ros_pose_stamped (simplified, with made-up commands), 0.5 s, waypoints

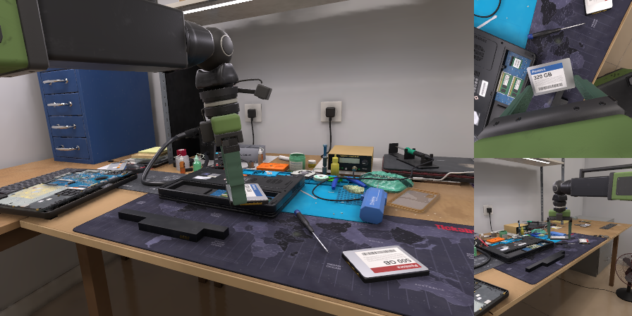R 446 -582 94, -2 -11 -99, -98 21 0, 99. Camera -52 -419 272, 92 -31 -22, -33 -94 -5
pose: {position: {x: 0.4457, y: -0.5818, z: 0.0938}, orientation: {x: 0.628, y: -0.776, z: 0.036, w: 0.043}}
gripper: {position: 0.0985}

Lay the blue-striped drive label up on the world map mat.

pose: {position: {x: 0.3759, y: -0.6016, z: 0.0949}, orientation: {x: 0.512, y: -0.855, z: 0.037, w: 0.069}}
gripper: {position: 0.0870}
